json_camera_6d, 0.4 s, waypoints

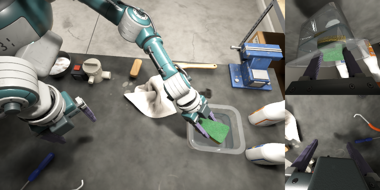R -170 87 414, 1 44 90, -78 57 -27, 80. L 231 112 548, 61 60 53, 55 -79 27, 49. Camera 1411, -1 -44 -90
{"right": {"position": [-0.170, 0.087, 0.414], "rotation": [0.629, 0.695, -0.349, -0.778, 0.568, -0.269], "gripper": 0.080}, "left": {"position": [0.231, 0.112, 0.548], "rotation": [-0.575, -0.128, 0.808, 0.550, -0.792, 0.266], "gripper": 0.049}}

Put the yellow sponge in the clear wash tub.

{"right": {"position": [-0.170, 0.087, 0.414], "rotation": [0.629, 0.695, -0.349, -0.778, 0.568, -0.269], "gripper": 0.080}, "left": {"position": [0.232, 0.115, 0.552], "rotation": [-0.574, -0.127, 0.809, 0.550, -0.792, 0.266], "gripper": 0.047}}
